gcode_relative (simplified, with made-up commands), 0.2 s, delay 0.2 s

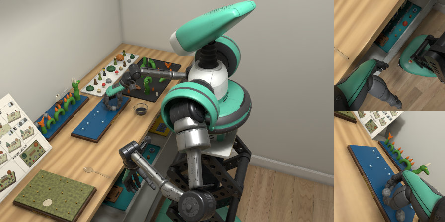R 511 -88 42, 6 6 -100, 86 51 8, 21, tips 15 26 124, 23 63 126, 7 62 125, -10 43 56, -22 42 51. L 181 268 -28, -61 10 -78, -74 26 61, 96, tips 15 12 123, 21 -106 124, 4 -106 125, -13 -107 122, -28 -104 102. Base. Camera -190 1032 1035, 27 -74 -62, -94 -35 1

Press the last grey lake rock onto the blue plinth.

T1 G91 G1 X-0.1 Y-0.2 Z-3.0 A-0.5 B-0.2 C0.0 S5.6
